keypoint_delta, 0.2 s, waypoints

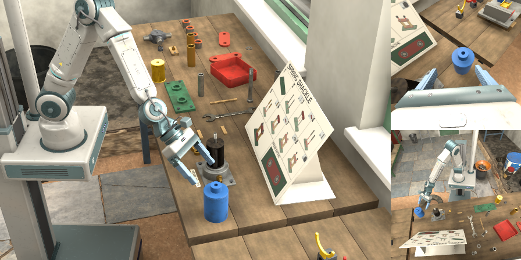R -6 998 1204, 62 70 -35, -49 0 -87, 94. Base. Camera 1129, -1 58 82, 100 2 0

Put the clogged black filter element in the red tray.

R483478545500499511512499505 B500500500
